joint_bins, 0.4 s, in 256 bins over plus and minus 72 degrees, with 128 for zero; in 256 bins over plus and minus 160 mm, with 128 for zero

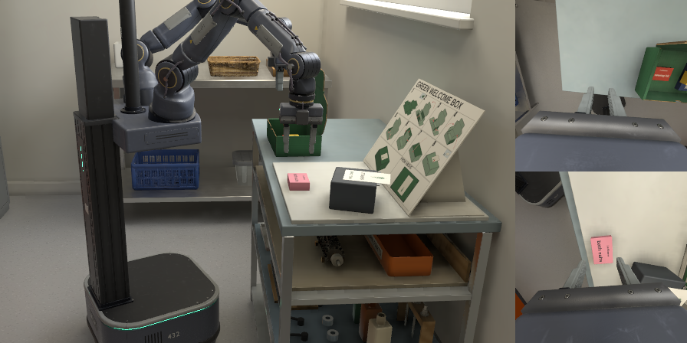R joints 52 30 -30 73 10 62 -141, 211 -699 120, -1 0 -100, 88 -48 -1, 57. L joints -25 62 23 61 -37 77 29, 515 -111 163, 0 0 -100, -41 -91 0, 26. Torso joints 584. Base. Camera -595 -1858 554, 48 81 -34, 87 -50 2

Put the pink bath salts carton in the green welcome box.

131 131 130 128 131 125 126 132 128 128 128 128 128 128 128 61 128 128 128 128
